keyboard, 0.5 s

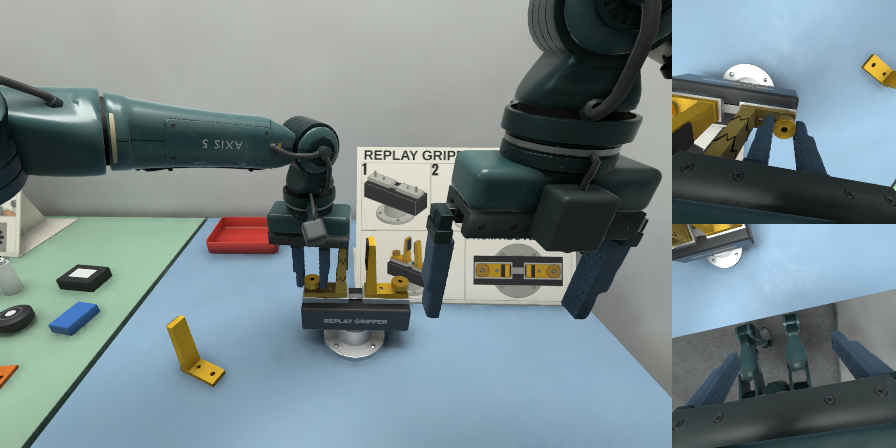R 141 185 203, 0 100 0, 100 0 -1, 110. L -37 316 394, -1 100 1, -100 -1 9, 24. Base. Head 1 29. Camera 1219, 0 49 87, 100 0 0

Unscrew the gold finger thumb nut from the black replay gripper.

L> a1 r1 i1 q60 l1 x6
